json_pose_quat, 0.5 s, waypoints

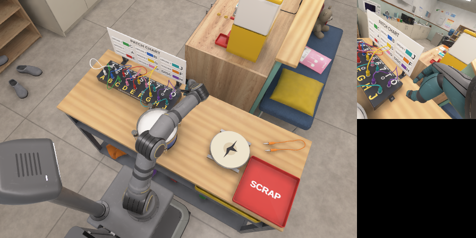R 612 79 237, -10 35 -93, 96 27 0, 13, tips 13 21 104, 13 57 105, 5 37 62. Base. Camera 7 -220 1259, 39 22 -89, 49 -87 0
{"arm": {"position": [0.612, 0.079, 0.237], "rotation": [0.149, -0.593, -0.784, -0.113], "gripper": 0.013, "thumb": [0.013, 0.021, 0.104], "index": [0.013, 0.057, 0.105], "middle": [0.005, 0.037, 0.062]}, "base": [0.000, 0.000, 0.000]}

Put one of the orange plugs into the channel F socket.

{"arm": {"position": [0.612, 0.080, 0.237], "thumb": [0.012, 0.022, 0.104], "index": [0.012, 0.057, 0.105], "middle": [0.005, 0.037, 0.063]}, "base": [0.001, -0.165, 0.001]}
